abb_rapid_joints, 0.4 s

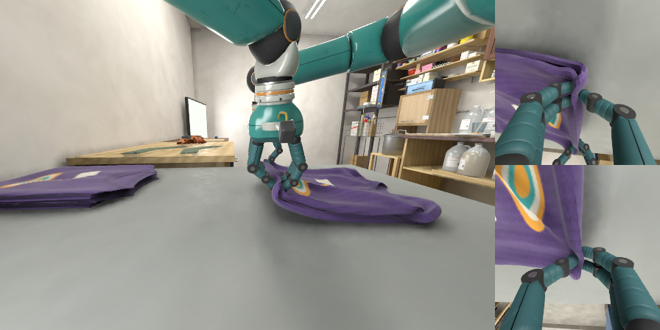R joints 89 100 -69 105 91 -83 -16, 470 -466 62, 2 -16 -99, 72 69 -10, 1, tips 0 -7 142, 12 11 145, -12 11 145. L joints 135 -7 -85 64 -80 67 143, 334 -327 63, 8 -22 -97, 73 68 -9, 3, tips 0 9 142, 12 -11 145, -12 -11 145. Torso joints 386. Base. Head -46 12. Camera 161 -67 164, 68 -70 -21, -72 -70 0
T_ROB_R: MoveAbsJ [89.3,99.8,-68.6,104.5,90.8,-82.8,-15.6], vmax, fine, tool0;
T_ROB_R: g_MoveTo 1.1;
T_ROB_R: Set_thumb [0.0,-6.9,141.9];
T_ROB_R: Set_index [11.5,11.1,145.5];
T_ROB_R: Set_middle [-11.5,11.4,145.4];
T_ROB_L: MoveAbsJ [135.3,-7.5,-85.4,63.6,-80.5,67.3,143.0], vmax, fine, tool0;
T_ROB_L: g_MoveTo 2.9;
T_ROB_L: Set_thumb [0.0,9.0,141.8];
T_ROB_L: Set_index [11.5,-11.2,144.6];
T_ROB_L: Set_middle [-11.5,-10.9,144.8];
Set_torso [386.2];
Set_base [0.0,0.0,0.0];
Set_head [-45.8,12.1];

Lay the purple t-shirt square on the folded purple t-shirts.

T_ROB_R: MoveAbsJ [90.9,95.2,-67.4,100.5,89.5,-84.7,-13.5], vmax, fine, tool0;
T_ROB_R: g_MoveTo 0.0;
T_ROB_R: Set_thumb [0.0,17.1,126.9];
T_ROB_R: Set_index [11.5,-12.6,133.5];
T_ROB_R: Set_middle [-11.5,-11.4,134.0];
T_ROB_L: MoveAbsJ [134.3,-4.1,-86.0,64.1,-80.9,67.7,138.3], vmax, fine, tool0;
T_ROB_L: g_MoveTo 0.0;
T_ROB_L: Set_thumb [0.0,-14.9,127.5];
T_ROB_L: Set_index [11.5,8.8,135.1];
T_ROB_L: Set_middle [-11.5,11.0,133.8];
Set_base [-0.1,-0.2,0.0];
